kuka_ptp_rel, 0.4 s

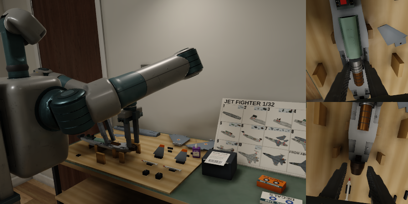R joints 107 26 -112 120 -84 71 0, 492 -83 893, 0 -1 -100, 100 0 0, 47. L joints 99 39 -108 123 -88 56 -8, 495 75 879, 0 -34 -94, 100 0 0, 34. Torso joints 647. Base. Camera -350 -816 1315, 80 57 -20, 57 -82 -6

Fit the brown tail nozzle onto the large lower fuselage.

R: PTP_REL {A1 0.64, A2 0.04, A3 -0.27, A4 -0.12, A5 0.61, A6 -0.19, A7 -0.42}
